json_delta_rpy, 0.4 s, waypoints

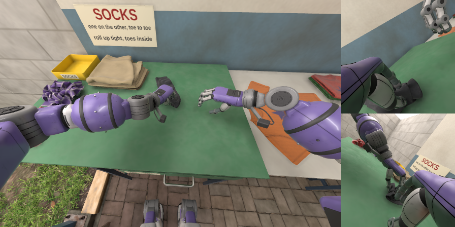R 458 -150 902, 20 37 -91, 43 80 42, 41, tips 15 19 124, 21 75 125, 4 75 125, -13 76 122. L 546 -2 850, 38 -23 -90, -77 47 -44, 11, tips 15 -33 126, 21 -58 127, 4 -59 126, -13 -56 122. Base. Head 0 55. Camera 166 0 1278, 57 0 -82, 0 -100 0

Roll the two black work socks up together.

{"right": {"position": {"x": -0.7, "y": 0.2, "z": -0.8}, "rotation": {"roll": -0.1, "pitch": 0.3, "yaw": 0.0}, "thumb": {"thumb_x": 0.1, "thumb_y": -0.2, "thumb_z": 0.0}, "index": {"index_x": -0.1, "index_y": -0.9, "index_z": 0.0}, "middle": {"middle_x": 0.1, "middle_y": -0.9, "middle_z": -0.1}, "ring": {"ring_x": 0.1, "ring_y": -0.8, "ring_z": 0.0}}, "left": {"position": {"x": 2.0, "y": -2.0, "z": 0.0}, "rotation": {"roll": -0.5, "pitch": -1.0, "yaw": 0.0}, "grip": 0.00, "thumb": {"thumb_x": 0.0, "thumb_y": -3.9, "thumb_z": -0.8}, "index": {"index_x": -0.2, "index_y": 6.0, "index_z": -1.5}, "middle": {"middle_x": -0.1, "middle_y": 10.6, "middle_z": -0.5}, "ring": {"ring_x": -0.2, "ring_y": 8.9, "ring_z": 0.0}}, "base": {"forward": 0.0, "left": -0.1, "turn_left": 0.0}}
